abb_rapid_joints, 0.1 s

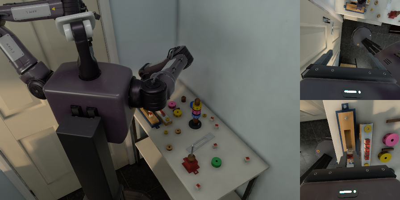R joints 87 16 -128 82 -51 2 -63, 478 -102 94, 0 0 -100, 64 -77 0, 17. L joints -8 146 58 122 -76 65 122, 320 140 585, 0 0 -100, -70 -71 0, 110. Torso joints 904. Base. Camera -614 -384 1227, 70 18 -69, 20 -98 -5
T_ROB_R: MoveAbsJ [87.2,16.4,-128.4,82.0,-50.5,2.2,-62.6], vmax, fine, tool0;
T_ROB_R: g_MoveTo 17.0;
T_ROB_L: MoveAbsJ [-8.5,146.2,58.4,122.2,-75.8,64.6,122.4], vmax, fine, tool0;
T_ROB_L: g_MoveTo 110.0;
Set_torso [903.9];
Set_base [0.0,0.0,0.0];

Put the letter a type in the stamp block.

T_ROB_R: MoveAbsJ [87.1,16.2,-128.4,81.4,-50.6,2.5,-62.7], vmax, fine, tool0;
T_ROB_R: g_MoveTo 0.1;
T_ROB_L: MoveAbsJ [-8.7,146.3,58.1,121.9,-75.7,64.5,122.1], vmax, fine, tool0;
Set_base [-0.2,-0.1,0.0];
